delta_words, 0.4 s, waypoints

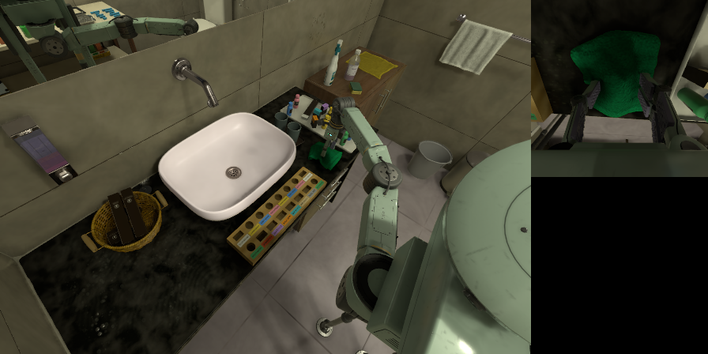R 356 812 830, 0 100 0, 59 0 81, 62. Base. Camera 864, 6 78 62, 100 -7 0

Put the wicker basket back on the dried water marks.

R left 29 up 73 near 18 tipaway 1 ccw 2 close 23 B500500500
